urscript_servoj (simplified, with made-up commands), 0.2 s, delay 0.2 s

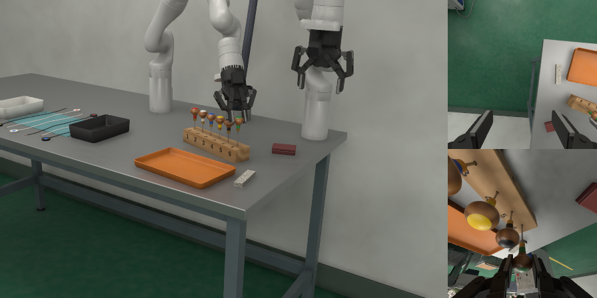R joints 66 36 9 101 29 11 132, 421 186 139, 43 37 -82, -64 77 2, 30. L joints 18 35 59 77 -30 84 -140, 543 457 283, 0 0 -100, 0 -100 0, 85. Camera 1684 750 512, -85 -41 -33, -44 90 4
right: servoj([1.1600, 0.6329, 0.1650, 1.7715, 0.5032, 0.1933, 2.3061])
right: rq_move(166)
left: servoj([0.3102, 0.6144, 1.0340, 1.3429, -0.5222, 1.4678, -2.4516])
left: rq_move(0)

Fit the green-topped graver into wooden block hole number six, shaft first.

right: servoj([1.1935, 0.6662, 0.2108, 1.7891, 0.5153, 0.1415, 2.2744])
right: rq_move(106)
